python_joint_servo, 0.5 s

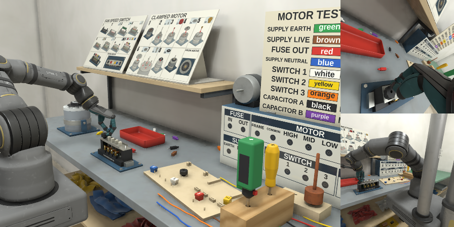R joints -99 59 -73 96 21 59 79, 426 257 85, 2 -1 -100, 65 -76 2, 0, tips 22 42 97, 17 47 107, 5 42 103. Torso joints 502. Base. Camera -135 -810 442, 61 76 -23, 78 -63 0
arm.servo_j([-1.732, 1.037, -1.275, 1.668, 0.358, 1.026, 1.383])
arm.gripper.move(0.000)
arm.move_thumb(0.022, 0.042, 0.097)
arm.move_index(0.017, 0.047, 0.107)
arm.move_middle(0.005, 0.042, 0.103)
torso.move(0.502)
base.move(0.000, 0.000, 0.000)

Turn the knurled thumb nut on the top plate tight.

arm.servo_j([-1.740, 1.009, -1.295, 1.656, 0.341, 1.060, 1.368])
arm.move_thumb(0.016, 0.035, 0.097)
arm.move_index(0.017, 0.045, 0.106)
arm.move_middle(0.005, 0.041, 0.103)
